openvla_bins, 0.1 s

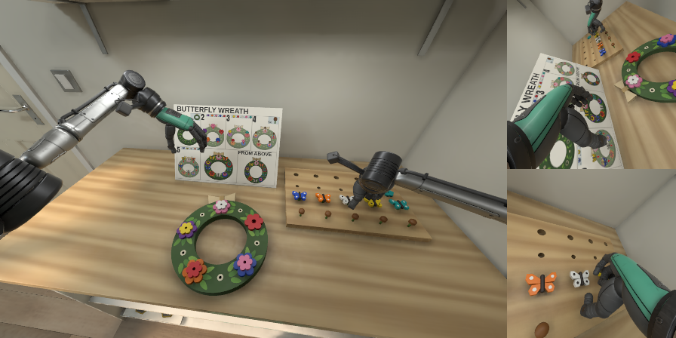R 323 99 537, 0 77 64, 69 -46 56, 25, tips 16 19 107, 16 74 108, 7 43 74, -10 40 66, -22 39 59. L -221 -67 569, 1 77 63, -100 6 -7, 78, tips 15 0 124, 21 -93 125, 4 -93 125, -12 -93 122, -27 -91 108. Base. Head 3 32. Camera 482, -1 -78 -63

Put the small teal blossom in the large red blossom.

144 123 133 128 140 138 66 128 128 128 128 128 128 128 128 128 128 128 128 128 128 128 128 128 128 128 128 128 207 128 128 128 128 128 128 128 128 128 128 128 128 128 128 128 128 128 128 128 128
